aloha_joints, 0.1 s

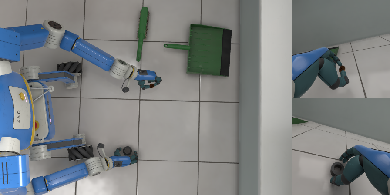R joints -13 19 -14 93 3 -30 54, 466 -235 23, 24 37 -90, 90 -44 7, 62, tips 15 8 125, 21 85 126, 4 85 125. L joints 25 22 -41 76 8 -36 70, 633 57 105, 17 -43 -89, -98 -18 -11, 10, tips 18 -29 107, 18 -64 108, 6 -45 64. Torso joints 14. Base. Camera 590 -174 1926, 0 10 -100, 99 -15 -1
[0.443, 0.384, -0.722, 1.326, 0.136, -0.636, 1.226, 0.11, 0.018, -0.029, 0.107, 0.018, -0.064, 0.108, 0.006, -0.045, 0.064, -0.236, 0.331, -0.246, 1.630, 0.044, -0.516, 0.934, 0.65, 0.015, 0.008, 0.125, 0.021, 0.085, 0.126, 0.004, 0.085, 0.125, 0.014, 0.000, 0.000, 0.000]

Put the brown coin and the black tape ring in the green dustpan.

[0.444, 0.384, -0.723, 1.326, 0.136, -0.636, 1.226, 0.00, 0.018, -0.032, 0.105, 0.019, -0.059, 0.106, 0.006, -0.045, 0.064, -0.234, 0.320, -0.246, 1.610, 0.033, -0.498, 0.933, 0.55, 0.015, 0.013, 0.125, 0.021, 0.080, 0.126, 0.004, 0.080, 0.125, 0.014, 0.000, 0.000, 0.000]
